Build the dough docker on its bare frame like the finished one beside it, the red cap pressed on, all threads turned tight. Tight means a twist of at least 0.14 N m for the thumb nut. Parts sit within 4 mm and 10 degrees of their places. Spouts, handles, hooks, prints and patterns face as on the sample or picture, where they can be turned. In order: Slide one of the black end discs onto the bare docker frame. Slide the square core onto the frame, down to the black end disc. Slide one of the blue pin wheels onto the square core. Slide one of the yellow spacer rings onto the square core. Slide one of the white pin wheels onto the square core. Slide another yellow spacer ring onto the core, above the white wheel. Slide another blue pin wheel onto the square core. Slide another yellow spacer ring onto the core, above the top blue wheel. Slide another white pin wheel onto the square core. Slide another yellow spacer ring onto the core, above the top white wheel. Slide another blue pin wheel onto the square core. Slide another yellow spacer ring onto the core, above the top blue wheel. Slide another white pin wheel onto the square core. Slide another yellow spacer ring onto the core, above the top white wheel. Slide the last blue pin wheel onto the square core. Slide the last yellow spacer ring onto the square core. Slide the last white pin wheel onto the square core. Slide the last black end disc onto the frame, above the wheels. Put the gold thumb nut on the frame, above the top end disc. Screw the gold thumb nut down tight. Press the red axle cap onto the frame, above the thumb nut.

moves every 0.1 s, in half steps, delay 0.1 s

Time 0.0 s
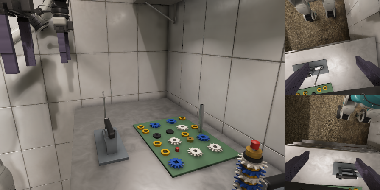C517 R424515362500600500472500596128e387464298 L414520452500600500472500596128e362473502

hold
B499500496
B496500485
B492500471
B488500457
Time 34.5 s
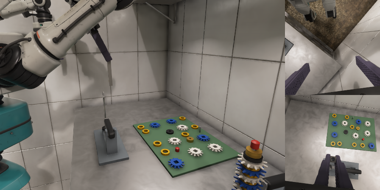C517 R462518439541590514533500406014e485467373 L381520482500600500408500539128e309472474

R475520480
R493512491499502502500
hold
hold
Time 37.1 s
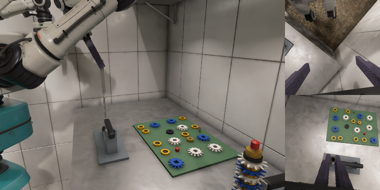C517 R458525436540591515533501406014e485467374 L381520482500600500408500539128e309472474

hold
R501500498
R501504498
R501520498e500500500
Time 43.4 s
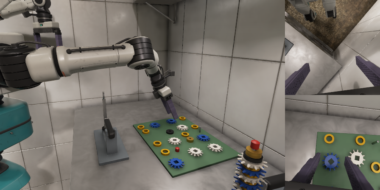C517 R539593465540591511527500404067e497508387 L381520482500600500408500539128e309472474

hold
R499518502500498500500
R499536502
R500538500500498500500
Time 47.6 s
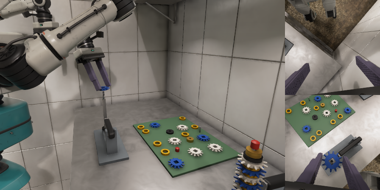C517 R458547435538591481456500410056e482472392 L381520482500600500408500539128e309472474

R501546498
R500542500
R500532500
R500520500
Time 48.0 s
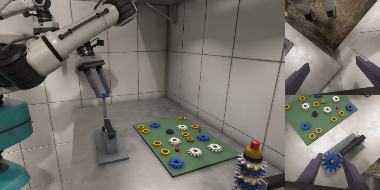C517 R458556434538591482457500410056e483476395 L381520482500600500408500539128e309472474

R500510500
hold
hold
hold
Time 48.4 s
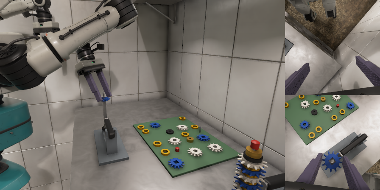C517 R458559434538591482457500410056e484477396 L381520482500600500408500539128e309472474

R500520500e498502506
R500542500e497512514
R500560500e501524520
R499572502e502530524
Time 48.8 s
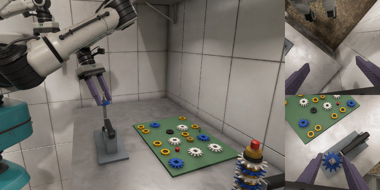C517 R458565434538591482457500410056e483478397 L381520482500600500408500539128e309472474

R500578500
R500578500
R500574500
R500566500
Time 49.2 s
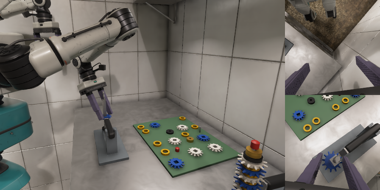C517 R458583434538591482457500410056e484486403 L381520482500600500408500539128e309472474

R500548500
R500532500
R500516500
Re497496503
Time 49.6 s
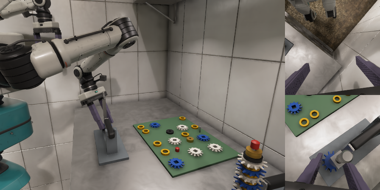C517 R458592434538591482457500410056e483493407 L381520482500600500408500539128e309472474

hold
hold
R500500500500500500511
hold
hold
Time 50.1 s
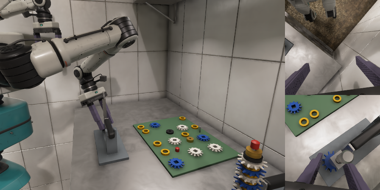C517 R458592434538591482457500410056e483492407 L381520482500600500408500539128e309472474

hold
hold
hold
R497496501
R495478502
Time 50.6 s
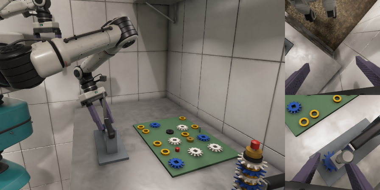C517 R458592434538591482457500410067e483492407 L381520482500600500408500539128e309472474

R489458507
R474438514
R462428522
R466432545
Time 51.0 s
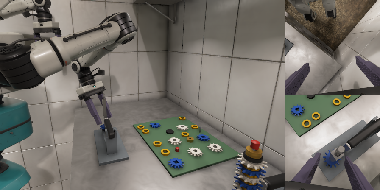C517 R455584436538591482457500410067e482488407 L381520482500600500408500539128e309472474

R482442566e463476525
R515458569e477486515
R546474564500498500500e497498503
R575496541
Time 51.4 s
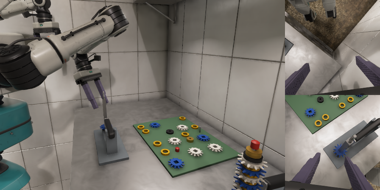C517 R452571449538591482457500410067e475483411 L381520482500600500408500539128e309472474

R592516517500498500500
R594528499
R592532489503498499500e539516459
R589536480503496499500e538518456
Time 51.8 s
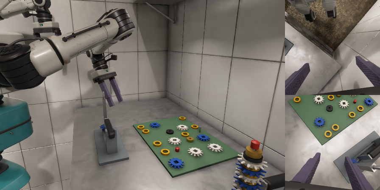C517 R470573454538591482458499409067e482487406 L381520482500600500408500539128e309472474

R586538475e543536452
R582542469e544548450
R579544465e541552447
R573546459501498498500
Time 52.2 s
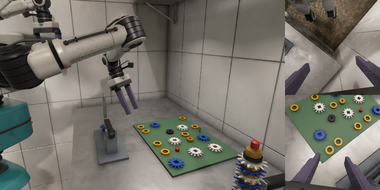C517 R490581449538591483460500408067e491494395 L381520482500600500408500539128e309472474

R564544454
R541536458e521528455
R521528465e517528461
R510514480e508516479
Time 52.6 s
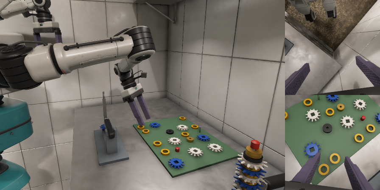C517 R503591439539591484461500408067e498502384 L381520482500600500408500539128e309472474

R502504494e503504493
Re500500500
hold
hold
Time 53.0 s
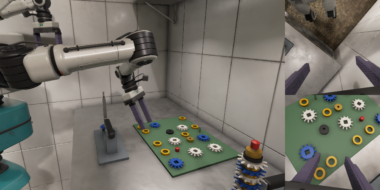C517 R504593437539591484461500408067e499504381 L381520482500600500408500539128e309472474

R500516500500500500477
R500534500
R502538501
R502530501
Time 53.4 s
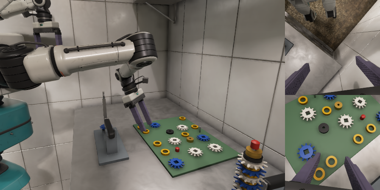C517 R504596437539591483461500408067e499506382 L381520482500600500408500539128e309472473

R498516499
hold
hold
hold
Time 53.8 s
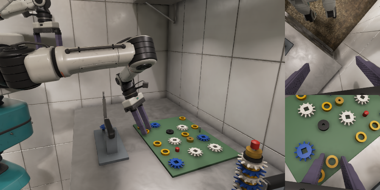C517 R504600437539591484461500408044e499507383 L381520482500600500408500539128e309472473

hold
hold
R500500500500500500485
hold
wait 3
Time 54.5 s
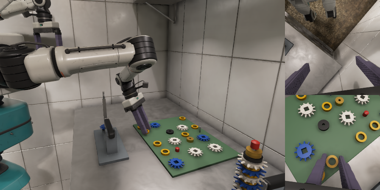C517 R504600437539591484461500408033e499507383 L381520482500600500408500539128e309472474

hold
R500488500500500500496
R498466499
R491440497
R479420494
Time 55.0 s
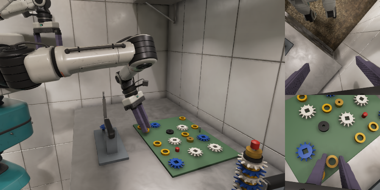C517 R504597437539591484461501408033e499506382 L381520482500600500408500539128e309472474

R467410490
R457410488e495460492
R447416487
R440422484
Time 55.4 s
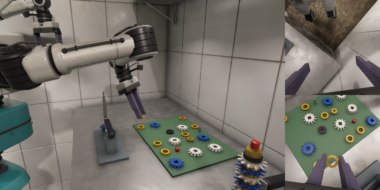C517 R499581435539591484461501408033e499499378 L381520482500600500408500539128e309472474

R435426484
R431428485
R426432487497500501500e479448522
R422436490e471436527
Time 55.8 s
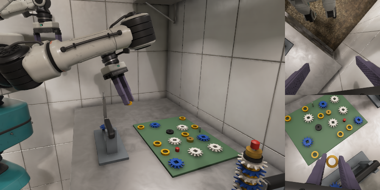C517 R483561431539591484461501408033e497492379 L381520482500600500408500539128e309472474

R419442495e461432530
R416450503e453434536
R426468515e457452542
R452490527
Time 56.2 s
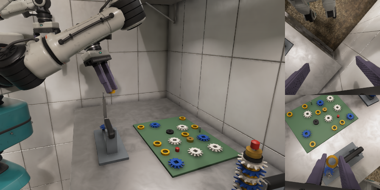C517 R465548430539590484461500408033e488477385 L381520482500600500408500539128e309472474

R476504525
R491506514
hold
hold
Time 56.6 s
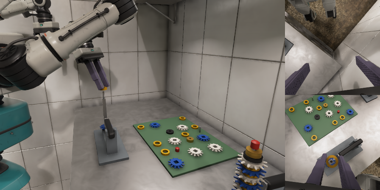C517 R458547434539591483461499408033e483474392 L381520482500600500408500539128e309472474

hold
R502520501
R502542501
R500548500
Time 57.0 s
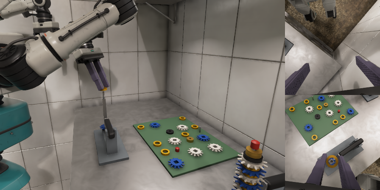C517 R458547435539591484461500408033e484475393 L381520482500600500408500539128e309472474

R500542500
R500532500
R500520500
hold
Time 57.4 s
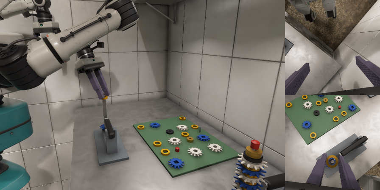C517 R458557435539591483461500408033e485479395 L381520482500600500408500539128e309472474

R500502500
hold
hold
R500518500e498500506
R500538500
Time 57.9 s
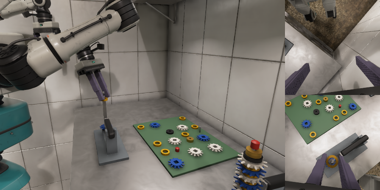C517 R458559435539591483461500408033e485480395 L381520482500600500408500539128e309472474

R500556500
R500570500
R500574500
R500572500e498530523
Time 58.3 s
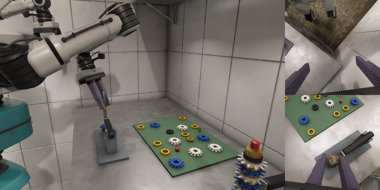C517 R458571435539590483461500408033e485484399 L381520482500600500408500539128e309472474

R499568502
R499560502
R500544500
R500528500
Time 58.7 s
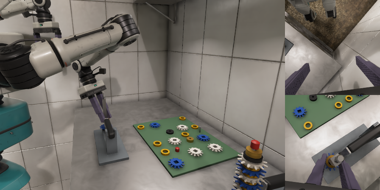C517 R458586435539591483461500408033e485491404 L381520482500600500408500539128e309472474

R498514499
hold
hold
hold
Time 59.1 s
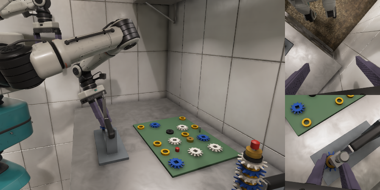C517 R458590435539591483461500408033e485494405 L381520482500600500408500539128e309472474

R500500500500500500534
hold
hold
hold
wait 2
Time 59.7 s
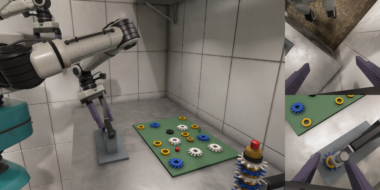C517 R458590435539591484461500408067e485494405 L381520482500600500408500539128e309472474

R500486500
R500464500
R500438500
R502416501e500454472
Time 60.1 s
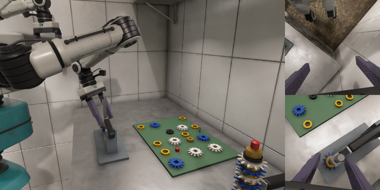C517 R458584435539591484461500408067e485492404 L381520482500600500408500539128e309472474

R502402501e497448469
R500398500e497452467
R506400496e498458465
R518404492e503466458
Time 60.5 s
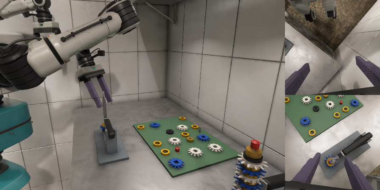C517 R458563435539591484461500408067e485481397 L381520482500600500408500539128e309472474

R543428482e516484446
R571464469e533506429
R589494461e542526422
R594512460498498499500e540538421
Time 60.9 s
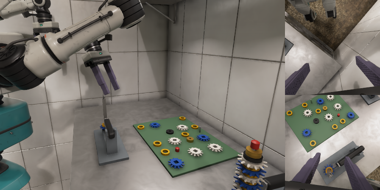C517 R470550430538591484461500408067e489478384 L381520482500600500408500539128e309472474

R593524462e535544423
R591530461501498498500e529548423
R589534461501498498500
R589538463
